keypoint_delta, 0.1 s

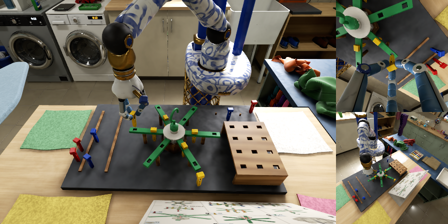R -124 441 465, 0 100 1, -99 0 -14, 16, tips 0 -16 147, 14 8 146, -14 8 147. Base. Camera 614, -1 69 73, 100 1 0

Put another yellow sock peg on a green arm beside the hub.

R545505465486500499515501507t500506498i494497497m507495496 B500500500
